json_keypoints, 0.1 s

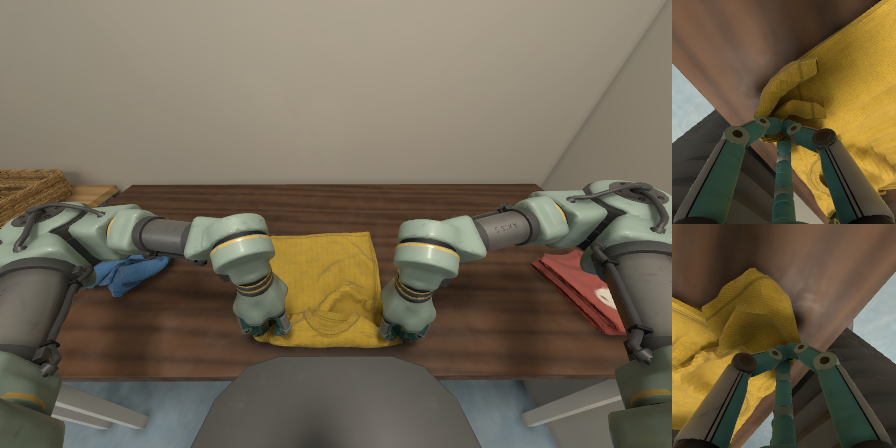R 316 -124 838, -2 0 -100, -100 0 2, 0, tips 0 -2 146, 6 5 148, -7 3 148. L 328 133 838, -1 0 -100, 100 0 -1, 3, tips 0 4 147, 9 -6 147, -12 -7 146. Base. Head 0 40. Camera 110 0 1299, 76 0 -65, 0 -100 0
{"right": {"points": [318.5, -123.4, 958.3, 326.3, -123.7, 838.1, 306.3, -123.6, 838.5], "thumb": [0.0, -2.5, 146.1], "index": [6.0, 4.8, 147.7], "middle": [-7.5, 3.2, 147.8]}, "left": {"points": [329.2, 132.6, 958.4, 339.2, 132.6, 838.3, 315.8, 132.6, 838.6], "thumb": [0.0, 4.2, 147.1], "index": [9.4, -6.2, 146.7], "middle": [-11.8, -6.9, 146.5]}, "base": [0.0, 0.0, 0.000], "head": [0.000, 0.699]}

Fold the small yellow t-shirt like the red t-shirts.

{"right": {"points": [318.4, -123.4, 958.3, 350.3, -123.7, 837.7, 282.1, -123.6, 839.0], "thumb": [0.0, -43.5, 148.1], "index": [35.0, 19.8, 146.7], "middle": [-35.5, 20.2, 146.8]}, "left": {"points": [329.3, 132.5, 958.4, 362.5, 132.7, 837.9, 292.5, 132.6, 839.0], "thumb": [0.0, 41.2, 147.1], "index": [36.4, -21.2, 146.7], "middle": [-35.8, -20.9, 146.5]}, "base": [0.2, 0.0, 0.001]}
